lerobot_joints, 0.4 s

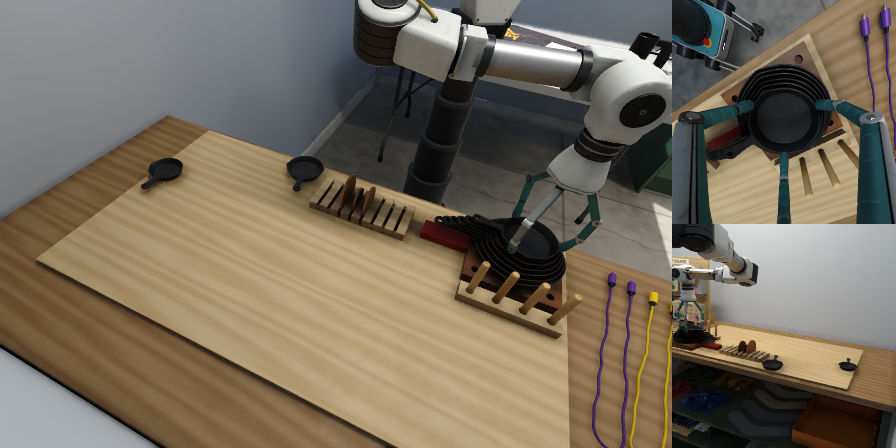R joints 65 33 -82 101 69 -89 73, 563 -100 102, -1 0 -100, 99 -11 -1, 104, tips 0 -58 200, 52 30 200, -50 29 200. Torso joints 486. Base. Camera 916 -596 596, -66 18 -73, 20 98 6
{"j1.pos": 65.2, "j2.pos": 32.6, "j3.pos": -81.6, "j4.pos": 100.5, "j5.pos": 68.6, "j6.pos": -89.0, "j7.pos": 72.7, "grip.pos": 59, "thumb_x.pos": 0.0, "thumb_y.pos": -57.9, "thumb_z.pos": 199.6, "index_x.pos": 51.6, "index_y.pos": 29.5, "index_z.pos": 199.7, "middle_x.pos": -49.7, "middle_y.pos": 28.9, "middle_z.pos": 199.8, "t1.pos": 486.2, "forward.pos": 0.0, "left.pos": 0.0, "turn_left.pos": 0.0}

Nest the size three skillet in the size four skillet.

{"j1.pos": 65.2, "j2.pos": 32.6, "j3.pos": -81.6, "j4.pos": 100.5, "j5.pos": 68.7, "j6.pos": -89.0, "j7.pos": 72.7, "grip.pos": 61, "thumb_x.pos": 0.0, "thumb_y.pos": -58.9, "thumb_z.pos": 199.6, "index_x.pos": 53.2, "index_y.pos": 31.0, "index_z.pos": 199.9, "middle_x.pos": -51.8, "middle_y.pos": 30.5, "middle_z.pos": 200.1, "t1.pos": 486.3, "forward.pos": 0.0, "left.pos": 0.0, "turn_left.pos": 0.0}
